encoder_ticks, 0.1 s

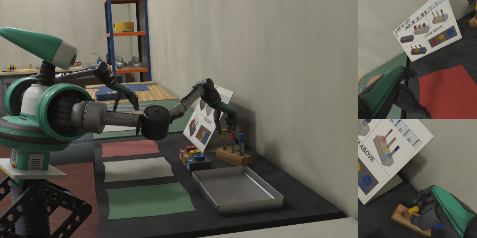R joints 87 40 -58 71 52 -75 32, 713 -279 123, -1 0 -100, 99 -12 -1, 30, tips 15 24 125, 24 69 126, 6 70 125, -10 40 66, -21 39 60. L joints 119 67 -91 121 75 -75 51, 517 206 186, -1 0 -100, -99 10 1, 96, tips 15 12 123, 21 -106 124, 4 -106 125, -13 -107 122, -28 -104 102. Torso joints 172. Base. Camera -471 -1638 526, 56 80 -19, 81 -58 -5
3042,2500,1392,2853,2634,1191,2407,30,15,24,125,24,69,126,6,70,125,-10,40,66,-21,39,60,3407,2811,1016,3425,2907,1192,2623,96,15,12,123,21,-106,124,4,-106,125,-13,-107,122,-28,-104,102,172,0,0,2048

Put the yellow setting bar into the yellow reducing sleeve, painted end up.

3042,2500,1392,2854,2634,1190,2407,28,15,27,125,24,66,126,6,67,125,-10,40,66,-21,39,60,3407,2811,1016,3425,2907,1192,2623,96,15,12,123,21,-106,124,4,-106,125,-13,-107,122,-28,-104,102,172,0,0,2048
